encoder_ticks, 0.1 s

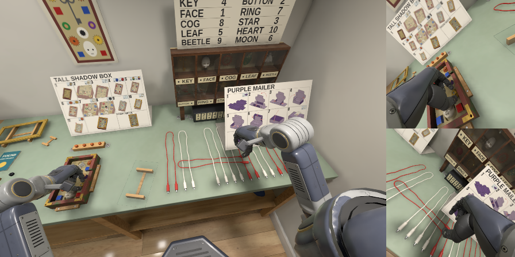R joints 71 36 -64 128 38 -98 12, 409 -247 144, 0 0 -100, 99 14 0, 24, tips 15 19 124, 15 74 125, 7 43 74, -10 40 66, -21 39 59. L joints 87 19 -55 106 34 -82 -25, 422 386 37, 1 0 -100, -100 4 -1, 7, tips 15 -30 125, 15 -62 125, 6 -42 71, -10 -39 63, -22 -40 56. Torso joints 558. Base. Camera 111 -13 619, 67 -11 -73, -17 -99 0
2859,2460,1325,3500,2477,928,2182,24,15,19,124,15,74,125,7,43,74,-10,40,66,-21,39,59,3039,2267,1419,3259,2436,1111,1765,7,15,-30,125,15,-62,125,6,-42,71,-10,-39,63,-22,-40,56,558,0,0,2048

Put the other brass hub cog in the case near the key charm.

2859,2460,1325,3500,2477,928,2182,24,15,20,124,15,73,125,7,43,74,-10,40,66,-21,39,59,3023,2295,1432,3279,2450,1083,1795,8,15,-31,124,15,-63,125,6,-43,73,-10,-39,64,-22,-40,58,558,0,0,2048
